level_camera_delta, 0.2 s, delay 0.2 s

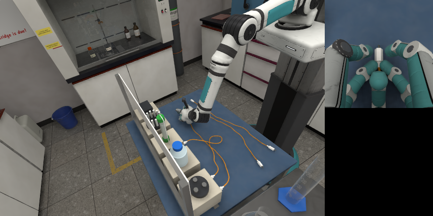R -2 760 772, -36 60 71, 74 65 -17, 23, tips 0 -28 146, 27 -9 147, 6 7 147, 12 -17 93, -9 -3 147. Base. Camera 775, -12 66 75, 98 18 0

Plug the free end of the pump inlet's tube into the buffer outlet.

R500484500500500500497t500500500i500500500m494497497r500500500l505505497 B500500500
